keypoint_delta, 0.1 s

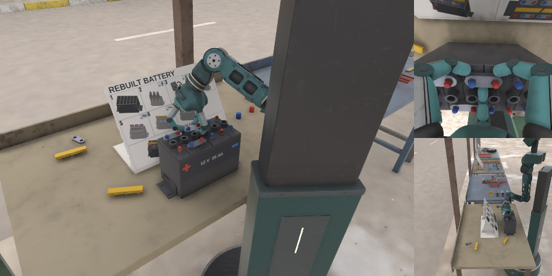R -45 512 774, -1 100 3, 99 1 15, 41, tips 0 -31 136, 24 14 135, -25 14 135. Base. Camera 664, 0 57 82, 100 -1 0

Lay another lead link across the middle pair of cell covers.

R500501499524500505479499498t500506498i494497497m507497498 B500500500
